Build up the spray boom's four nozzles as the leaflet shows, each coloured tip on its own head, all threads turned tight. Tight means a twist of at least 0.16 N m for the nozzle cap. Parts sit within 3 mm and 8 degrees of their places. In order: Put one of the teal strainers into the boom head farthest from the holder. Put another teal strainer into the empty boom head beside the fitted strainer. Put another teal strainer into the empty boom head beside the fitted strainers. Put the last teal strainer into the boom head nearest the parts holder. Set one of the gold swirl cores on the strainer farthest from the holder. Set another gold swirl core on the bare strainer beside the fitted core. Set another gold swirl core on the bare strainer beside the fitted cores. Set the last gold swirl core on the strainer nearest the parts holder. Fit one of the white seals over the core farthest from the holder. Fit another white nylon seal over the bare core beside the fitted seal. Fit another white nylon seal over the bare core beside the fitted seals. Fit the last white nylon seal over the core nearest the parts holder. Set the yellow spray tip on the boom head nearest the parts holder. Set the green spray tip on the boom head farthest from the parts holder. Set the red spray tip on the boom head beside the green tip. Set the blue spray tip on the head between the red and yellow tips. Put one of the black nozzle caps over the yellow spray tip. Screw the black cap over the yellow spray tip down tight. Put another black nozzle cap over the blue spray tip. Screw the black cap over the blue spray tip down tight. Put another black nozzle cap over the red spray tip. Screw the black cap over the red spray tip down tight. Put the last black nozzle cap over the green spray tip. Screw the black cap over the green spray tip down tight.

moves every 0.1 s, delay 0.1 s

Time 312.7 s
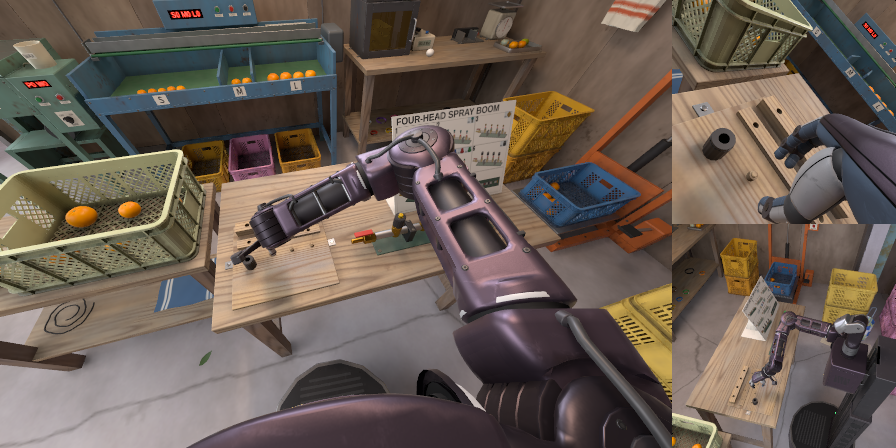C552 R453622329500600500443500582038t512514604i520565605m505564605r492534555l482533550e528552321 E491552

R471511493500491501500
R484510496500495500500
R493506498500497500500e492503498
Re499498500
hold
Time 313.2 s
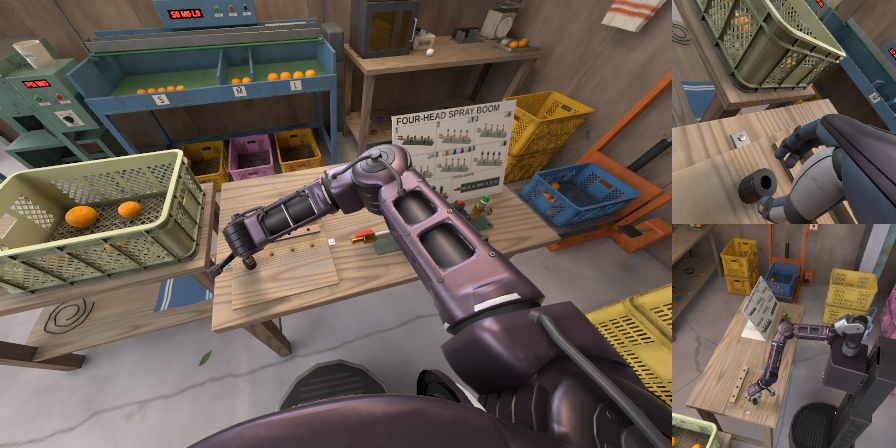C552 R439627326500600500431500573038t512514604i520565605m505564605r492534555l482533550e517557319 E491552

hold
hold
hold
R500504499
R500507499
R500510499
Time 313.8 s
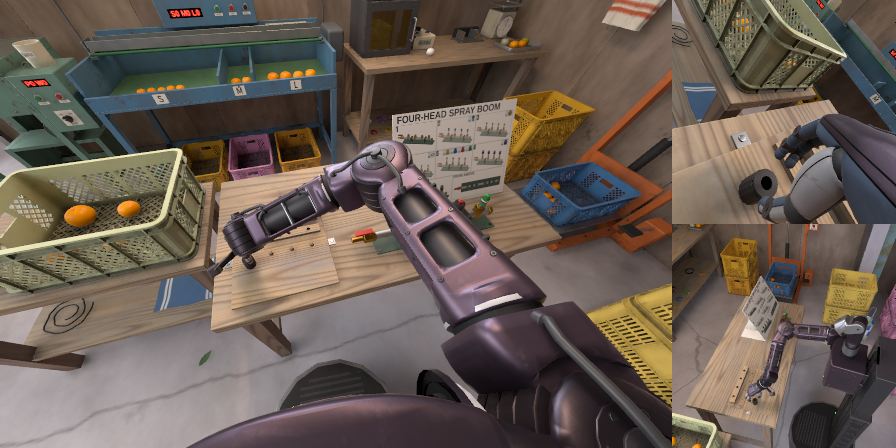C552 R439627326500600500431500573038t512514604i520565605m505564605r492534555l482533550e517556319 E491552

R500512499
R500512499
R500509499e503511499
R500506499e503512499
R500503500t501505500i500495500m500496500e503510499
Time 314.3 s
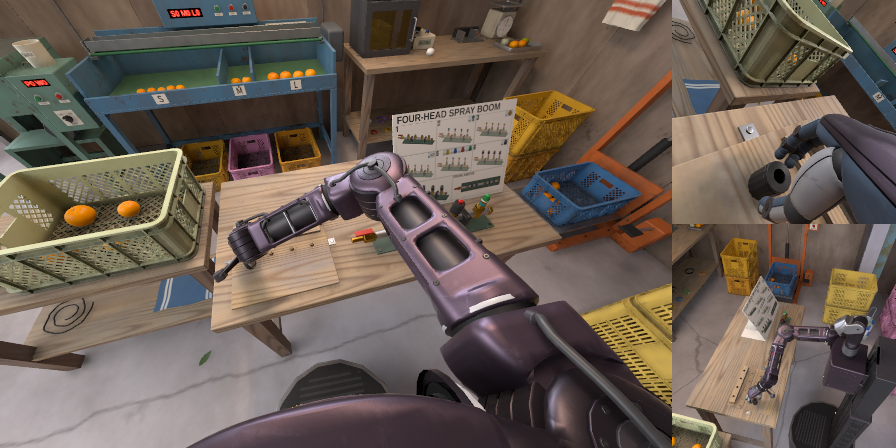C552 R439633326500600500431500573038t512514604i520565605m505564605r492534555l482533550e518563318 E491552

hold
Ri500495500m500496500
Rt500503500i500495500m500496500
Rt500503500i500495500m500496500
Rt500503500i500497500m500496500
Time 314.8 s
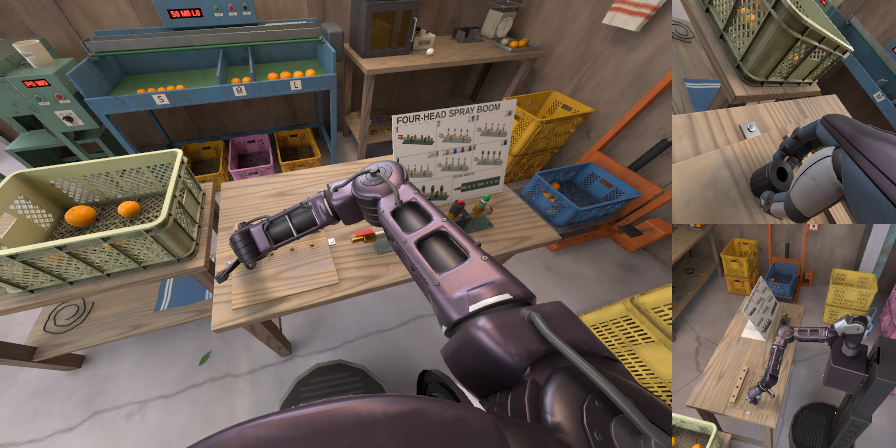C552 R439634326500600500431500573027t513519604i520558605m505559605r492534555l482533550e518564318 E491552

Rt500499500i500501500m500496500
Rt500503500i499497500m500499500
Rt501512497i499493498m500497498r500500498l500500499
R500499499t501514497m500497498l501500498
R500492499t501514496i499493498m500495498r500500497
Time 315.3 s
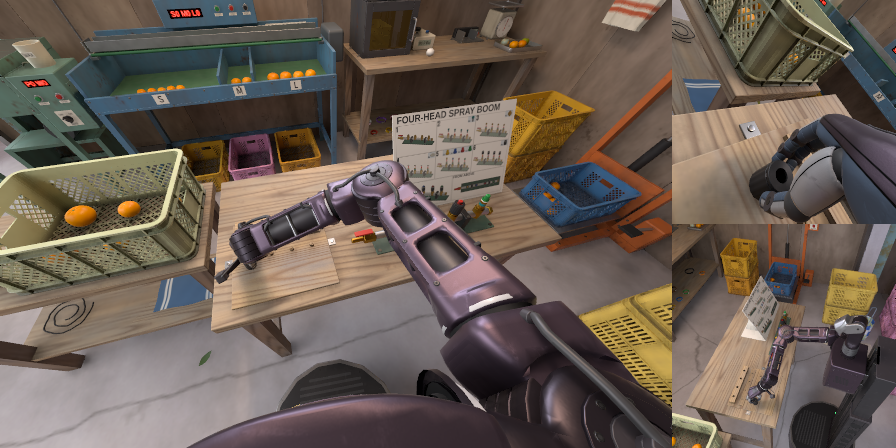C552 R439634326500600500431500573025t513519605i520557606m505557605r492534555l482533550e518564318 E491552

R501484499t501514496i499492498l501500498
R510477501r500500498l500500498
R522474504t501513497m500494498r500500498l500500498
R537475509r500500498l500500498
R548480511t502515496i498490497m500493498r500500498e549478507
